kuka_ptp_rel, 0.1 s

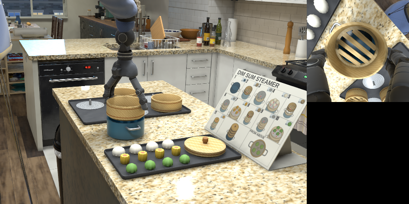R joints 103 45 -122 116 -66 -2 19, 662 -268 141, 1 0 -100, -76 66 -1, 152, tips 0 -94 175, 15 80 178, -15 80 178. Torso joints 913. Base. Camera 502 -1705 583, 18 94 -29, 98 -18 3

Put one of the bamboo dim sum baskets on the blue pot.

PTP_REL {A1 -0.19, A2 -0.04, A3 -0.02, A4 -0.12, A5 0.10, A6 -0.14, A7 -0.08}
GRIP(136.3)
